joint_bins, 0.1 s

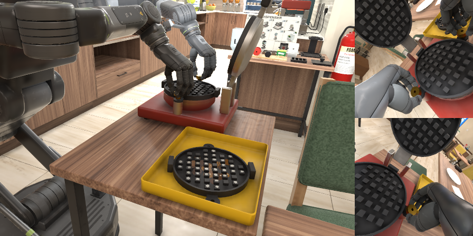R joints 99 7 -89 95 53 -91 90, 518 73 867, 0 1 -100, 100 -4 0, 18, tips 15 30 124, 22 64 126, 4 63 125, -12 59 122, -28 61 109. L joints 115 68 -108 112 77 -52 30, 518 281 866, -1 1 -100, -94 34 1, 18, tips 16 -31 124, 21 -64 125, 4 -63 125, -13 -59 122, -27 -61 109. Torso joints 185. Base. Camera 784 -612 1116, -33 85 -42, 92 38 5

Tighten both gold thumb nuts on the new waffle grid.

131 118 125 117 133 113 153 9 128 127 129 128 128 128 128 128 128 128 128 128 128 128 128 125 127 131 118 157 129 77 8 128 129 128 128 128 128 128 128 128 128 128 128 128 128 128 128 128 128 128
